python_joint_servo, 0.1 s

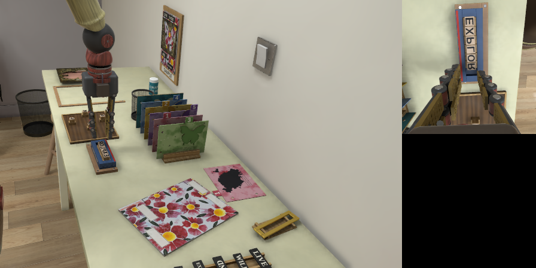R joints -23 12 42 100 0 25 112, 467 184 73, 1 0 -100, -100 -1 -1, 28. Torso joints 260. Camera 297 -796 596, 41 79 -46, 91 -40 11
arm.servo_j([-0.398, 0.210, 0.735, 1.752, 0.000, 0.433, 1.957])
arm.gripper.move(0.028)
torso.move(0.260)

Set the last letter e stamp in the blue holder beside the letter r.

arm.servo_j([-0.456, 0.259, 0.691, 1.675, 0.006, 0.511, 2.038])
